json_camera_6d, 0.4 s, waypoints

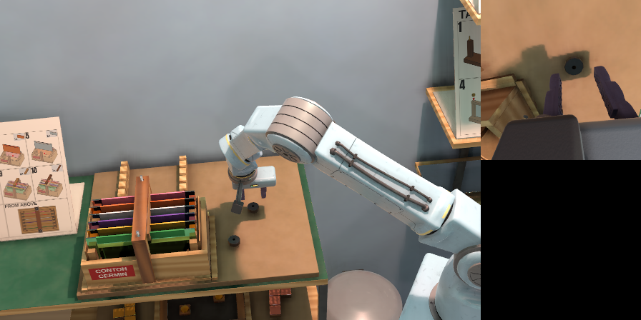R 10 86 1627, 5 59 80, 100 -9 0, 41. Base. Camera 1218, -7 -75 -66
{"arm": {"position": [0.010, 0.086, 1.627], "rotation": [-0.073, -0.800, 0.595, 0.996, -0.089, 0.003], "gripper": 0.041}, "base": [0.000, 0.000, 0.000]}

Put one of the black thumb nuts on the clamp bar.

{"arm": {"position": [0.019, 0.118, 1.653], "rotation": [-0.088, -0.795, 0.600, 0.995, -0.096, 0.019], "gripper": 0.041}, "base": [0.000, 0.000, 0.000]}
